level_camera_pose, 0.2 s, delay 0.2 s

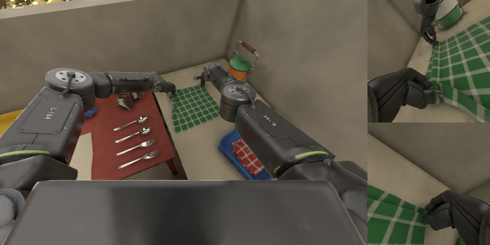R 125 569 612, 0 100 1, -1 -1 100, 0, tips 14 39 101, 20 45 104, 5 46 104, -9 36 47, -18 35 43. L -75 568 513, 0 100 0, -53 0 -85, 0, tips 13 -36 102, 19 -48 104, 5 -47 104, -8 -36 47, -18 -35 43. Base. Head 0 60. Camera 1397, 0 87 50, 100 0 0
R531642403500600501499499600000t500500500i500500500m500500500r500500500l500500500 L481642378500600500447500415000t500500500i500500500m500500500r500500500l500500500 B500500500 E500500

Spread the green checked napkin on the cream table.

R531646403t500509496i499496498m500494497 L481646378499600500448500415000t501490496i499506498m500507497r500501500 E501500
